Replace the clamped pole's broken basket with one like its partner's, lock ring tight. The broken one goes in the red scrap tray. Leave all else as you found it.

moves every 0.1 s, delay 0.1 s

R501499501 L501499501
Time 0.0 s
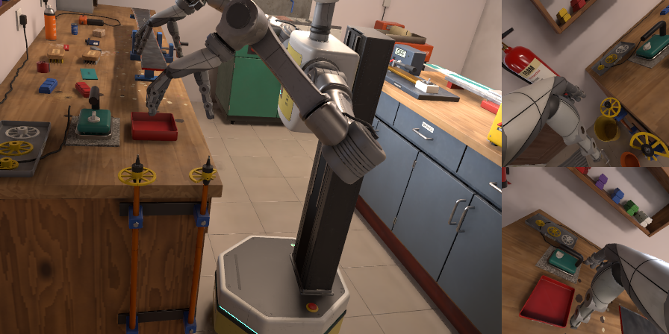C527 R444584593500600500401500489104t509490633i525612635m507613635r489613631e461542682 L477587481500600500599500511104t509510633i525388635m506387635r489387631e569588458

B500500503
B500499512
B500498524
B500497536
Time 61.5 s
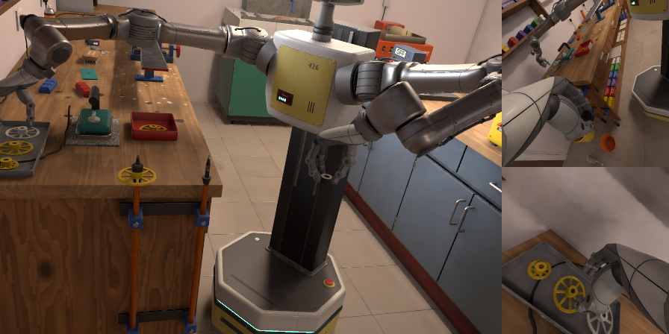C527 R361628527500600500406500467056t513514634i524587636m506587636r489587631e426572613 L562611472500600500583500444018t516467633i525433635m507431636r489437631e656546493

R500505502t501506500i500495500m500495500r500495500 Lt492482494
R500512503t501509500i500492500m500492500r500492500 Lt492482494
R500523504t502510500i500490500m500490500r500490500 Lt492482494
R501529503t502511500i500489500m500489500r500489500 Lt492482494
R501528502t502510500i500489500m500489500r500489500 Lt492482494
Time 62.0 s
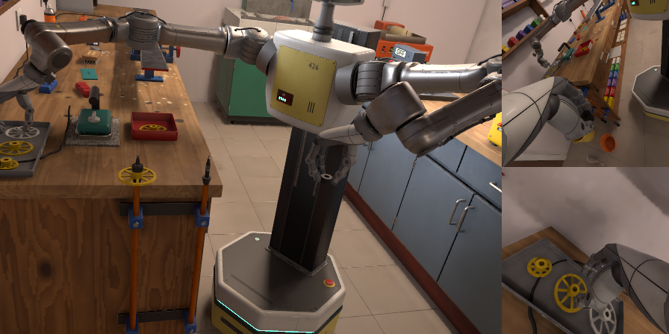C527 R361633527500600500406500467040t514523634i525579636m506579636r489579632e426574613 L562611472500600500583500444018t516467633i525433635m507431636r489437631e656546493

R501520501t501508500i500494500m500494500r500495500 Lt492482494
R501510501t501503500i500495500m500495500r500495500 Lt492482494
R501503502t500499500i500498500m500499500 Lt492482494
Rt501510497i499492498m500496499r500493500 Lt492482494
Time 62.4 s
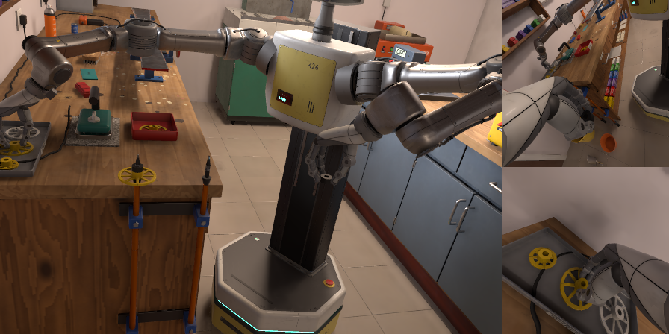C527 R361642527500600500406500467021t516532634i525570636m506569636r489570632e426579613 L562611472500600500583500444018t516467633i525433635m507431636r489437631e656546493

Rt502521493i499488496m500494497 Lt492482494
Rt502522492i499487495 Lt492482494
Rt502520494m500493498 Lt492482494
R501493501t501518494r500498500 Lt492482494
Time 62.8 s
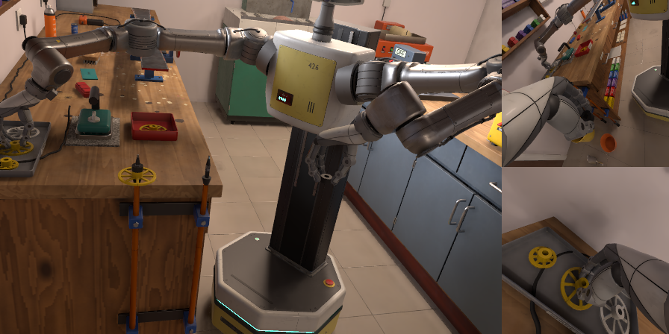C527 R361643528500600500406500467017t516534633i525567635m506567635r489563632e426579613 L562611472500600500583500444018t516467633i525433635m507431636r489437631e656546493

R501485501t501518494i498488496 Lt492482494
R502474501t501517495i498489497m500494498 Lt492482494
R504468500500499500500t501515495i498490497m500495497 Lt492482494
R508470499t501513496i498491497 Lt492482494
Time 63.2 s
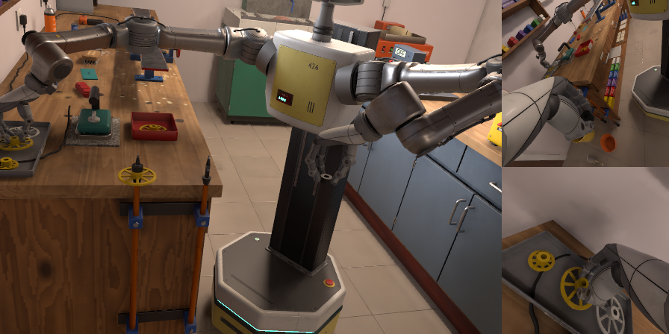C527 R361638528500600500406500467016t516534634i526567635m506567636r489561632e425576614 L562611472500600500583500444018t516467633i525433635m507431636r489437631e656546493

R513478498500499500500t501511497i498492498m500496498 Lt492482494
R519486497500499500500t501510497 Lt492482494
R524489495500498500500t501511497 Lt492482494
R535489493500497500500t501511497 Lt492482494
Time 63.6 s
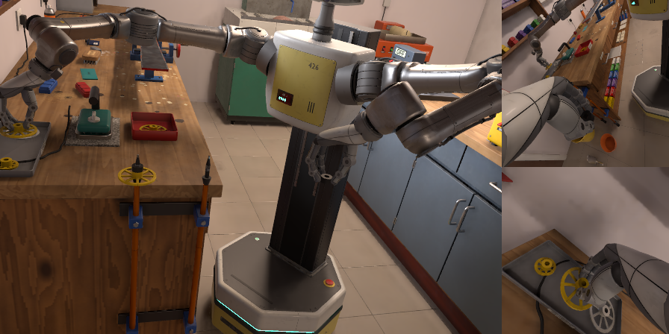C527 R366628526500600500406500465017t516534634i525568636m506567635r489561632e425571616 L562611472500600500583500444018t516467633i525433635m507431636r489437631e656546493

R547486489500496500500t501511497 Lt492482494
R554485488500496499500t501510497m500497499 Lt492482494
R556486487500496499500t501510498 Lt492482494
R557487486500495499500t501510498i499492498 Lt492482494
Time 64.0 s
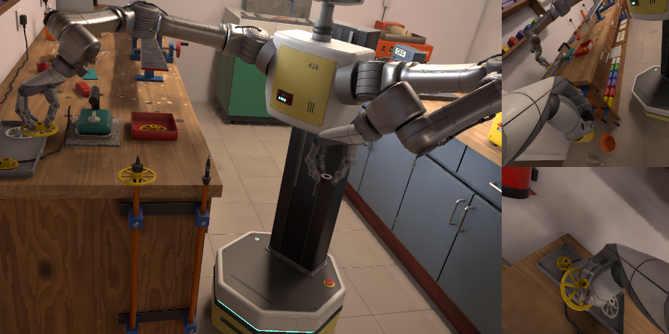C527 R383623523499600500408499461017t516533634i525567636m506567635r489561632e425565619 L562611472500600500583500444018t516467633i525433635m507431636r489437631e656546493

R558487487501495499500t501510498 Lt492482494
R558486487501496499500t501509498i499493498 Lt492482494
R558486487500496499500t500507498i499494498m500498499 Lt492482494
R557486486500495499500t500505498i499495498 Lt492482494
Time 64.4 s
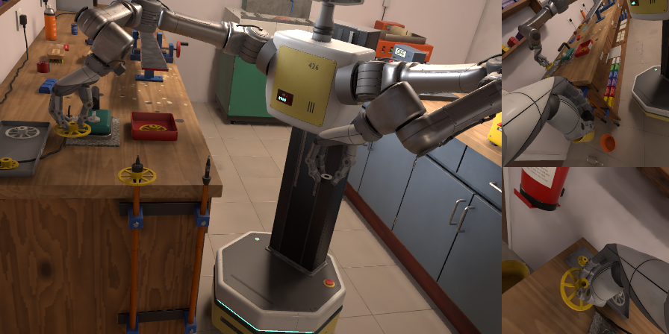C527 R407618518499600500410499455018t516533634i525567636m506567635r489561632e426560617 L562611472500600500583500444018t516467633i525433635m507431636r489437631e656546493

R557486487501495499500t500504499i499496499m500499500 Lt492482494
R557487487501496499500t500506499i499496499 Lt492482494
R557487487500496500500t501511497i499494498m500498499 Lt492482494
R557488487500495500500t501512497i499493498m500497499 Lt492482494
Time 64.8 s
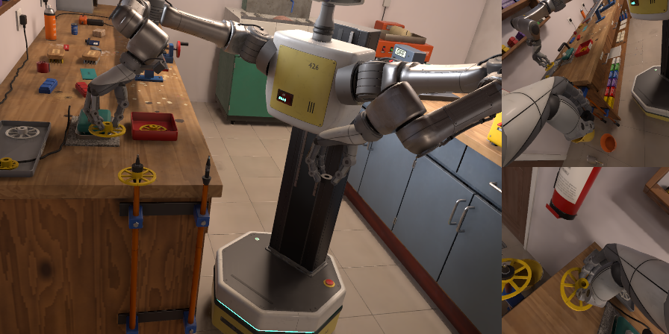C527 R430613512500600500413500450019t516532634i525567636m506567635r489561632e430556610 L562611472500600500583500444018t516467633i525433635m507431636r489437631e656546493

R557489486500495499500t501510497 Lt492482494
R557492487500496499500t500509498 Lt492482494i499509497
R557494487500496499500t500509498 Lt492482494
R558496487500495500500t500508498 Lt492482494
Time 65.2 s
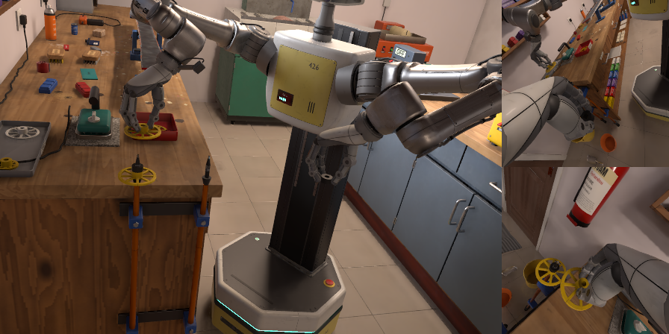C527 R454609507500600500417500445018t516533634i525568636m506567635r489561632e435552600 L562611472500600500583500444018t516467633i525433635m507431636r489437631e656546493

R557497487500495500500t500508498i499494498 Lt492482494
R557500488500496500500t500507498m500498499 Lt492482494
R554503488500496499500t500506498i499495498 Lt492482494
R544505491500496499500t500506498 Lt492482494
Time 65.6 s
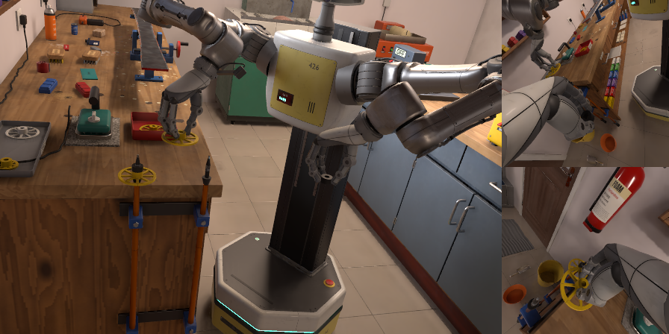C527 R478608502500600500420500440018t516533634i525567636m506567635r489561632e445550586 L562611472500600500583500444018t516467633i526434635m507431636r489437631e656546493

R531506494t501509498i499494499 Lt492482494
R518505497500499500500t501513497i499492498m500497499 Lt492482494
R510503499500499500500t501517495i499490497m500496499 Lt492483494
R505501500t501514496 Lt493483494
